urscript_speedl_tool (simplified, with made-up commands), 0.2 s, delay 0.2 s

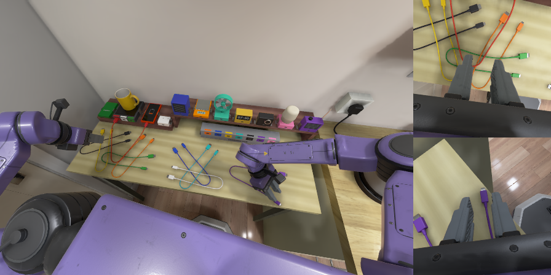R 261 622 142, 56 70 -45, -63 0 -78, 28. L -407 481 305, 7 90 43, 99 0 -16, 28. Base. Head 16 57. Camera 678, 0 84 54, 100 0 0

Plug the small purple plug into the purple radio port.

right: speedl(in_tool([-0.002, 0.003, 0.083, 0.03, 0.00, -0.03]), a=5)
right: rq_move(156)
left: speedl(in_tool([0.000, 0.000, 0.000, 0.00, 0.00, 0.00]), a=5)
left: rq_move(178)
set_base([0.000, 0.000, 0.00])
set_head([0.00, 0.00])
